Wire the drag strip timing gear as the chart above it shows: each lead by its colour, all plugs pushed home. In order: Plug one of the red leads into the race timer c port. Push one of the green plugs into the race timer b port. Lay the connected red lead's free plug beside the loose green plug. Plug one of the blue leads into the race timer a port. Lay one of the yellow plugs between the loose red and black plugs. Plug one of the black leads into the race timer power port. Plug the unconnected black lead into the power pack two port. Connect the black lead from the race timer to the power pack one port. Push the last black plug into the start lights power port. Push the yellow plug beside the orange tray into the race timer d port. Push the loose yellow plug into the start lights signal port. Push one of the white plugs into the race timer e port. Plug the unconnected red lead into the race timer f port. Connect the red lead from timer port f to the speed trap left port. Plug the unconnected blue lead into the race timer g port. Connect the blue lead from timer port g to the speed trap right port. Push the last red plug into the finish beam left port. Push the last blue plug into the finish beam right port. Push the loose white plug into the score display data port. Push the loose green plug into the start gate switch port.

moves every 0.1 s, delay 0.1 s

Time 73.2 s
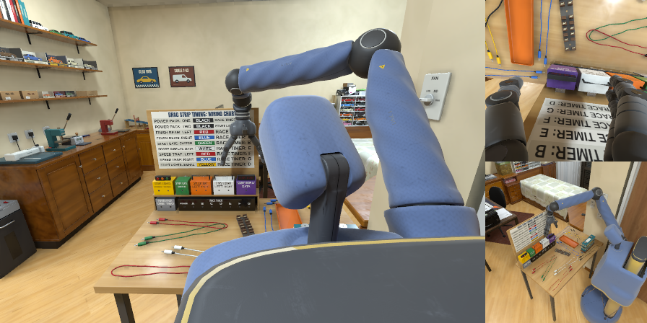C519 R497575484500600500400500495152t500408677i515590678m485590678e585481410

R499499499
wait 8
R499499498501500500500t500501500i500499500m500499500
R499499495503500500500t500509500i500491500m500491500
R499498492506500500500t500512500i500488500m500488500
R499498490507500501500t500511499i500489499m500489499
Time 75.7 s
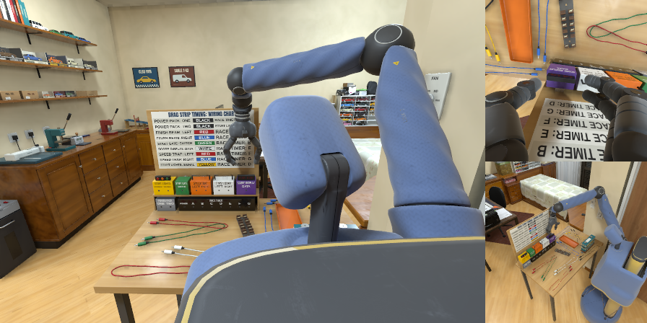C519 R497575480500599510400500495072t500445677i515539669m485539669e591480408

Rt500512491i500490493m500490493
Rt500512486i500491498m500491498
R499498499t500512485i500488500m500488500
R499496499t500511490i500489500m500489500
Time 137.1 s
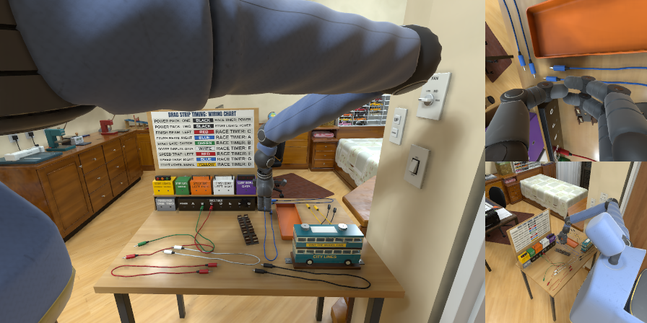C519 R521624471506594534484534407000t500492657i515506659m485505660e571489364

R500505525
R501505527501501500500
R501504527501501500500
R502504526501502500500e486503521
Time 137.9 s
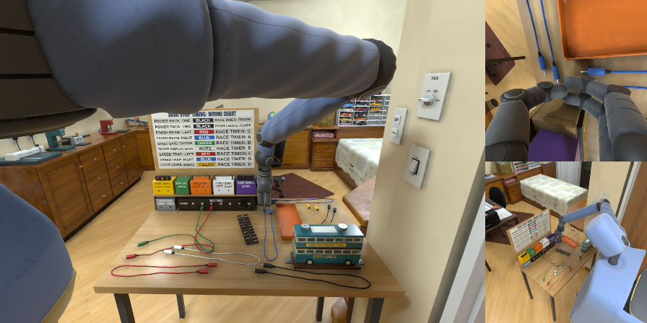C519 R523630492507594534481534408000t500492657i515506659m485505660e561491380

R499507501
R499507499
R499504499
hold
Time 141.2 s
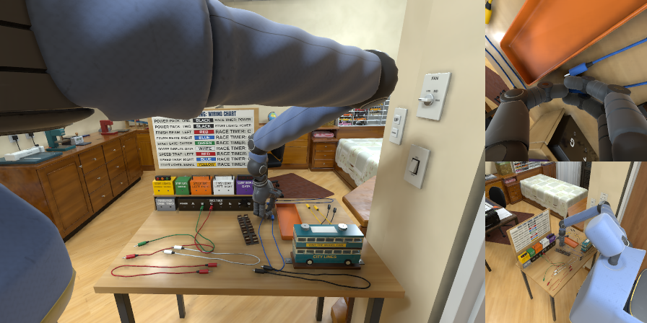C519 R524635473523594526435534432000t500492658i515506659m485504659e563497377

R500500488499512499500
R500500493499507499500
hold
hold
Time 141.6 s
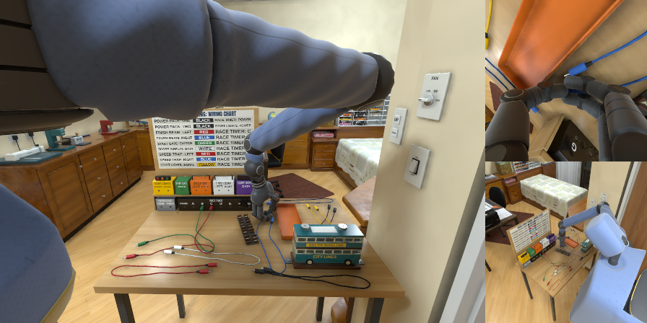C519 R524635470526594522428534440000t500492658i515506659m485504659e562498379

hold
R499499499500500500500
hold
hold
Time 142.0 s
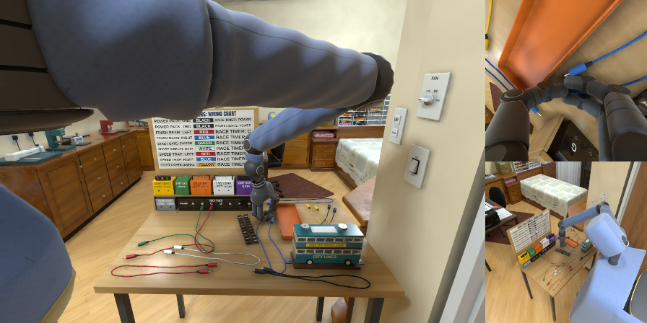C519 R524635470526594522428534440000t500492658i515506659m485504659e562498379

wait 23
Rt500499500m500502501
hold
Rt500501500
R499499498500501500500t500501500m500501501
R498499494500506500500
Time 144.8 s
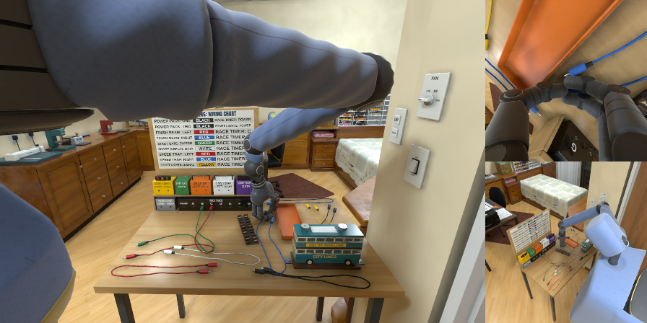C519 R524635470526594522428534440000t500491657i515506659m485504658e562498379

R496499489500511499500e495501507
R495499485500513499500e493502508
R494498485500514500500e494501507
R496493488499511500500e496500505
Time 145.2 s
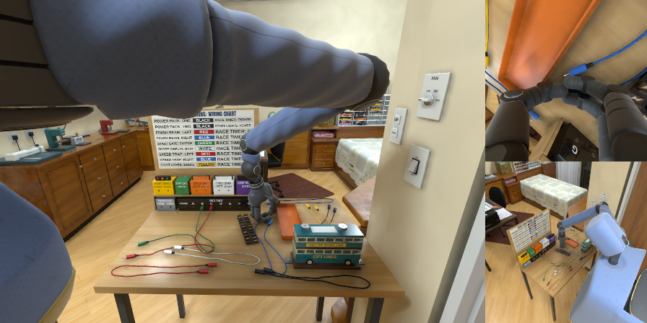C519 R523635465530594518419534453000t500491658i515506659m485504659e561498380

R497487492499509500500
R497482495501511502500t500498500i500503500m500503500
R497481497502516505500t500493501i500508501m500509501
R497485497503522507500t500490502i500511501m500512501
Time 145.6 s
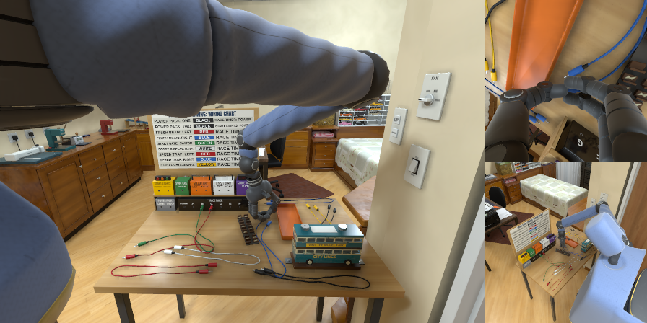C519 R522629462529595513410531471000t500489658i515508659m485508660e561496380

R496489498505527508500t500492501i500509501
R496493497507529508500
R496493497508529508500e507502490
R495494496509529507500i500501500e507502490
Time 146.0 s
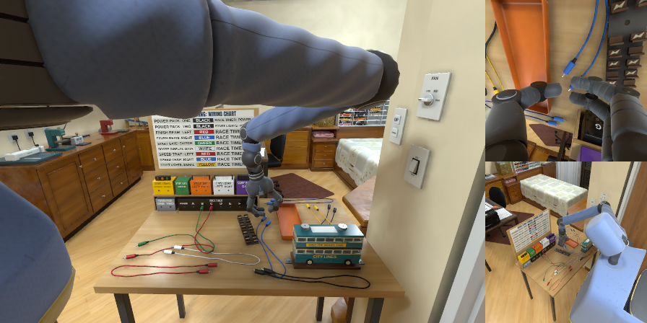C519 R521627462523597512403523507013t500482659i515517660m485517661e563497377

R495493496510529506500e506504490
R495494496511529504500e506505491
R495494497511529503500e503505495
R494495497511529502500e500503500
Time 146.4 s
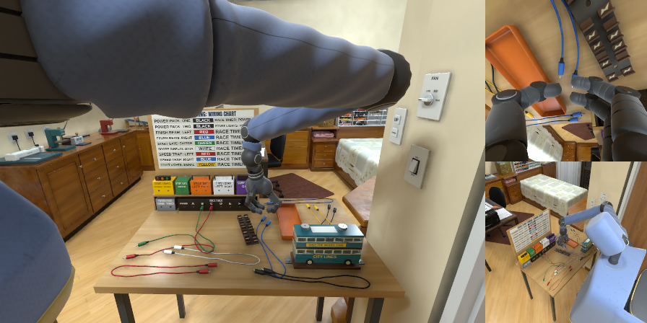C519 R519624460522596517414511550014t500481659i515517660m485517661e566497373

R495494497510527501500e499502502
R496495497508522500500
R497496497506515499500
R497498498503508499500
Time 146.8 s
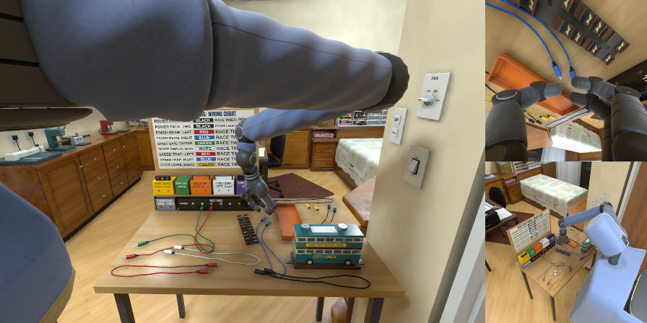C519 R517623460528594520438501579014t500481659i515517660m485517661e566498373

hold
hold
R500498499
hold
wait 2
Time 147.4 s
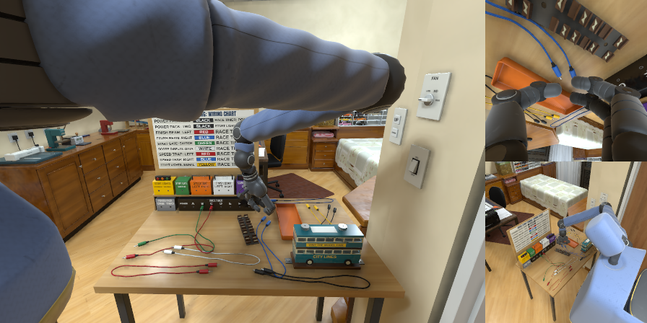C519 R517623460529593521442500581014t500481659i515517660m485517661e565499374

R500501503498497502500
R501505506496493505500
R503508510494490508500
R504510513492489509500
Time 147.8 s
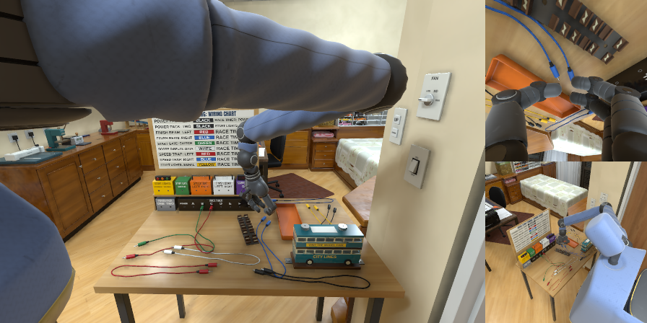C519 R518625462523595518436501577014t500481659i515517660m485517661e566499374

R504511514492488509500
R503511514492487509500
R503511511493489507500
R502512507495493505500
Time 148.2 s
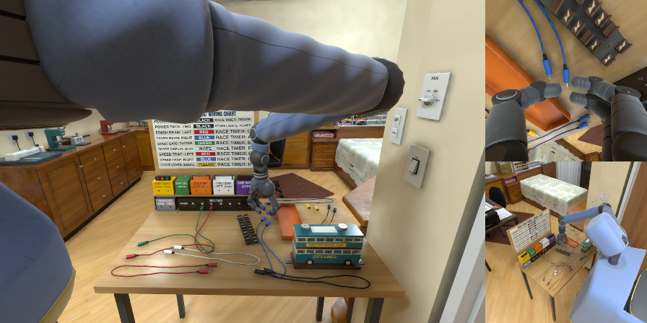C519 R519630468508599509423501564014t500481659i515517660m485517661e565501374

R501514503497496503500
R499513499
R496508493
R492503487e500500500
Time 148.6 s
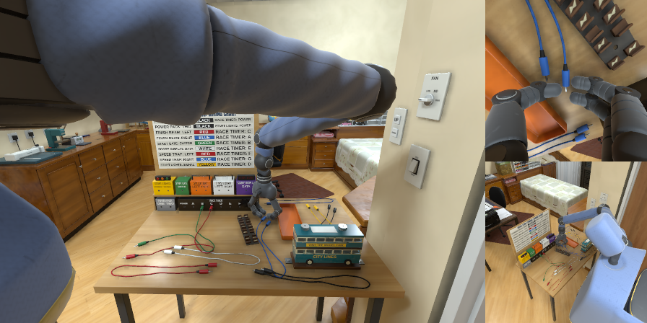C519 R520637469504600506420500560013t500481659i515517660m485517661e563503377

R491499484
R491497485
R494497491
hold
